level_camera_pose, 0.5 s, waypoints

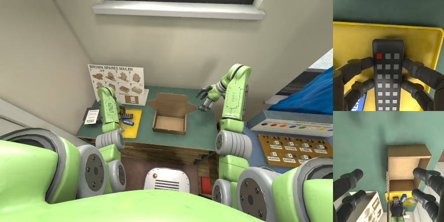R 209 552 414, -44 90 5, -13 0 -99, 73, tips 18 -45 147, 18 44 147, -18 45 147, -18 -44 146. L -352 746 436, 0 100 0, 4 0 100, 38, tips 18 26 146, 18 -28 146, -18 -28 146, -18 26 146. Base. Head 6 57. Camera 771, 0 84 54, 100 0 0
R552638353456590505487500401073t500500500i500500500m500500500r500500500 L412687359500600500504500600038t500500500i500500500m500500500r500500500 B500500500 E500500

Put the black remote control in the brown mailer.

R552638353456590506487500401029t500524500i500477500m500477500r500523500 L428672352500600500507500600023t500489497i500516496m500516496r500484495
